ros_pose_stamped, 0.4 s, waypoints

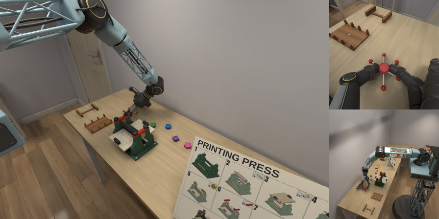R 734 208 34, -25 66 -71, 94 35 0, 22, tips 0 -24 176, 30 120 161, 0 21 178, -30 121 160. Base. Camera 148 -519 640, 66 50 -56, 58 -81 -3
pose: {position: {x: 0.7340, y: 0.2076, z: 0.0344}, orientation: {x: -0.527, y: -0.759, z: -0.218, w: 0.313}}
gripper: {position: 0.0221}
thumb: {thumb_x: 0.0000, thumb_y: -0.0239, thumb_z: 0.1756}
index: {index_x: 0.0303, index_y: 0.1204, index_z: 0.1609}
middle: {middle_x: 0.0000, middle_y: 0.0215, middle_z: 0.1776}
ring: {ring_x: -0.0303, ring_y: 0.1211, ring_z: 0.1603}
base: {forward: 0.0000, left: 0.0000, turn_left: 0.000}

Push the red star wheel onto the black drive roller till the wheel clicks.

pose: {position: {x: 0.7300, y: 0.2047, z: 0.0544}, orientation: {x: -0.527, y: -0.759, z: -0.218, w: 0.313}}
gripper: {position: 0.0071}
thumb: {thumb_x: 0.0000, thumb_y: 0.0041, thumb_z: 0.1629}
index: {index_x: 0.0303, index_y: 0.1088, index_z: 0.1697}
middle: {middle_x: 0.0000, middle_y: -0.0199, middle_z: 0.1551}
ring: {ring_x: -0.0303, ring_y: 0.1102, ring_z: 0.1687}
base: {forward: 0.0003, left: 0.0000, turn_left: 0.000}
